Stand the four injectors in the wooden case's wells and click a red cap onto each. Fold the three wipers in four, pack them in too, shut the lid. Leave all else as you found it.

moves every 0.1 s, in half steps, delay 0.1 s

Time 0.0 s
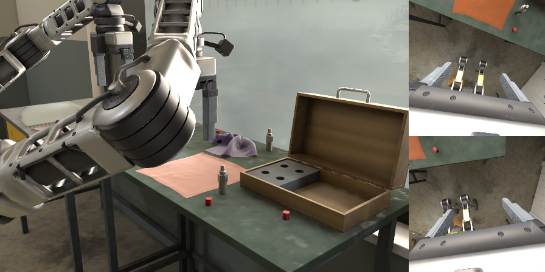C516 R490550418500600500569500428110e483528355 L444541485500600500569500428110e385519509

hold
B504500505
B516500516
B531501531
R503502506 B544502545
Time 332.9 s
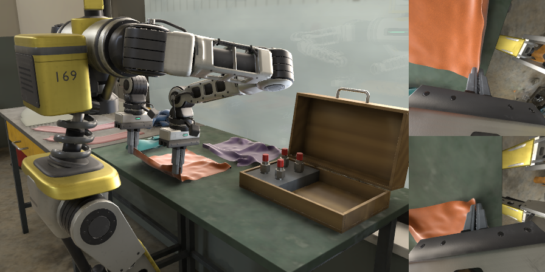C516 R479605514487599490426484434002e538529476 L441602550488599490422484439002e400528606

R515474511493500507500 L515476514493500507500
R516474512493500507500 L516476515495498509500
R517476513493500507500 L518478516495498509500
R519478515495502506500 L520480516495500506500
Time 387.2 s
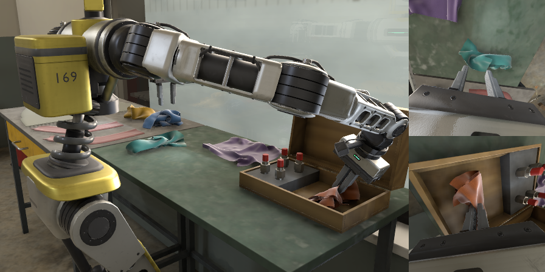C516 R579604474471588537446453570005e538532416 L464576604500600500417500444039e392513607

R488516516493502496500
R491516513491502495500
R495512509491500492500
R497506506491500492500
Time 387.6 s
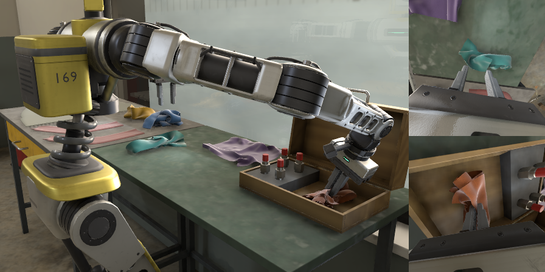C516 R576608478475591532444459573005e538532416 L464576604500600500417500444039e392513606

R500504500490500493500
R500504500490500493500
R500506500491500492500
R500506500490500490500
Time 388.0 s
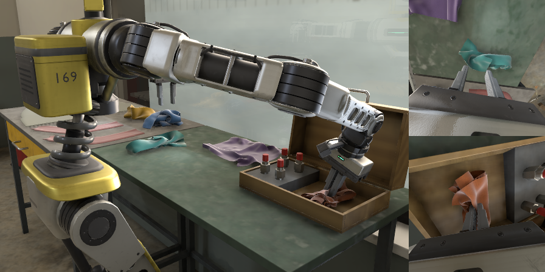C516 R576608478480595525442468575005e539531417 L464576604500600500417500444039e392513607

R501506499488500492500
R501506499490500493500
R501508499490500493500
R501506499491500492500
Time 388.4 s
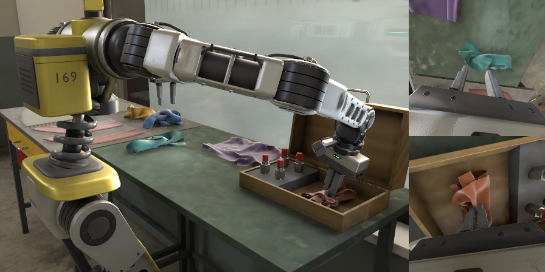C516 R576609478486597518441477577005e539531418 L464576604500600500417500444039e392513606

R500506500490500490500
R501506499488500492500
R500506500490500493500
R500506497491502492500
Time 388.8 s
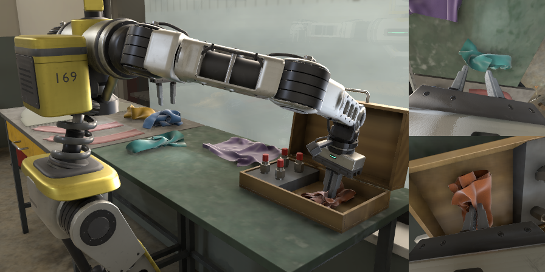C516 R576610478491599511439486578005e540530419 L464576604500600500417500444039e392513607

R500506497491500492500
R500506497490500493500
R501508499490500493500
R501508499491500495500
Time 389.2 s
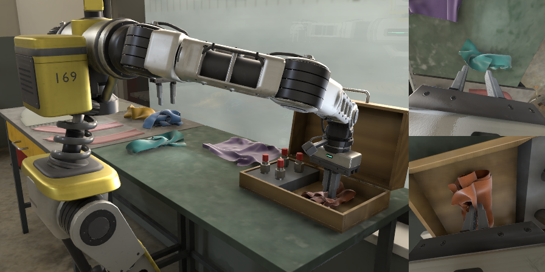C516 R576611478497600504439495579005e540530420 L464576604500600500417500444039e392513606

R500506497494500497500 L501500499
R500508497497500497500
R500508497497500497500
hold
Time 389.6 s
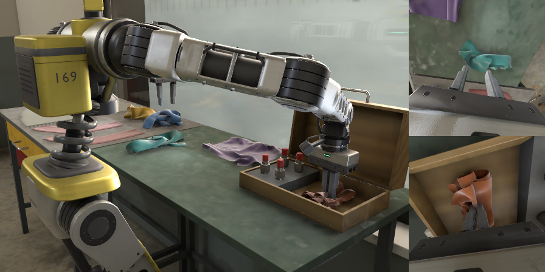C516 R576611478500600501439499579005e541530421 L464576604500600500417500444039e392513607

hold
hold
R500506497499500501514
R500506497499500501505
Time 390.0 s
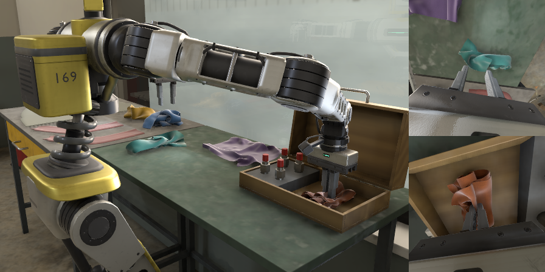C516 R576611478500600500439500579019e541530421 L464576604500600500417500444039e392513607

hold
hold
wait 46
R500502500500500500508
hold
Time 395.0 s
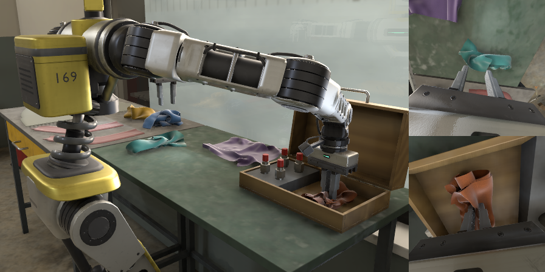C516 R576612478499600500439500579010e541530421 L464576604500600500417500444039e392513607

hold
R500500500
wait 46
R500500500500500500509
hold
